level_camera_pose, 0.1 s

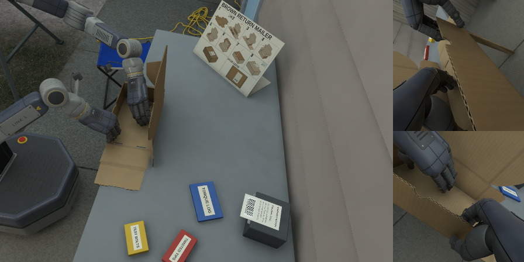R -182 812 613, 5 99 11, 100 -4 -5, 7, tips 16 38 123, 21 61 125, 4 58 124, -12 56 122, -28 58 109. L -73 830 728, 45 89 -8, 11 3 99, 89, tips 9 6 124, 16 -98 124, 4 -98 125, -12 -98 122, -28 -99 105. Base. Camera 1663, 12 77 62, 99 -15 0
R454703403505599511600496495007t500500500i500500500m500500500r500500500l500500500 L482707432545589492511503599089t500500500i500500500m500500500r500500500l500500500 B500500500

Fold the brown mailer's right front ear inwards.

R454703403505599511600496495018t499492502i501504500m500508502r500508500l500509500 L481711432543590493512502599086t506498501i505502502l500501500
